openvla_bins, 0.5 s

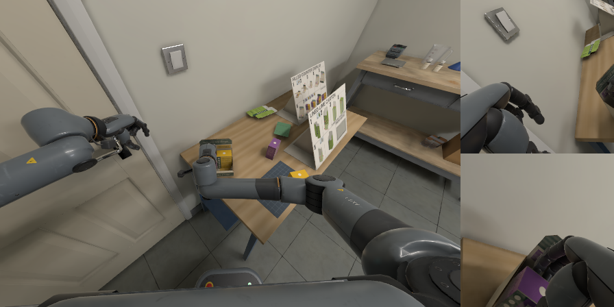R -107 22 711, -1 33 94, -6 -94 33, 42, tips 16 17 124, 26 75 125, 6 75 125, -15 76 121. L -313 -49 532, 6 46 88, -19 87 -44, 24, tips 17 -19 124, 26 -74 125, 6 -44 75, -13 -41 67. Base. Camera 639, 0 -66 -75

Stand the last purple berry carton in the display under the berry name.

128 118 112 128 128 128 134 128 125 128 128 133 128 128 132 128 128 133 128 128 128 128 128 128 128 63 128 128 128 128 128 128 128 128 128 128 128 128 128 128 128
